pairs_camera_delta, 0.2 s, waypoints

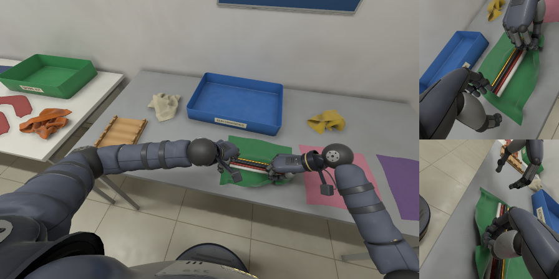R 248 148 640, -3 61 79, -94 -28 18, 0, tips 16 48 121, 21 57 125, 4 54 124, -12 52 122, -28 54 109. L 66 92 623, 2 59 81, -68 60 -42, 49, tips 15 -15 124, 21 -79 125, 4 -79 126, -13 -79 122, -28 -82 109. Base. Head 10 52. Camera 649, 0 -61 -79

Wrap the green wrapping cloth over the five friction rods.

R: position x=+0 y=-4 z=-1 rotation rx=+0.5 ry=+0.0 rz=+0.0 thumb thumb_x=+2 thumb_y=+16 thumb_z=-8 index index_x=-1 index_y=-16 index_z=-6 middle middle_x=+1 middle_y=-3 middle_z=-1 ring ring_x=+0 ring_y=+0 ring_z=+0 little little_x=+0 little_y=+0 little_z=+0 | L: position x=+0 y=+0 z=+0 rotation rx=+0.0 ry=+0.0 rz=+0.1 grip=-1 thumb thumb_x=-1 thumb_y=+0 thumb_z=+0 index index_x=+0 index_y=+0 index_z=+0 middle middle_x=+0 middle_y=+0 middle_z=+0 ring ring_x=+0 ring_y=+0 ring_z=+0 little little_x=+0 little_y=+0 little_z=+0 | base forward=+0 left=+0 turn_left=+0.0 | head pan=+0.1 tilt=+0.0
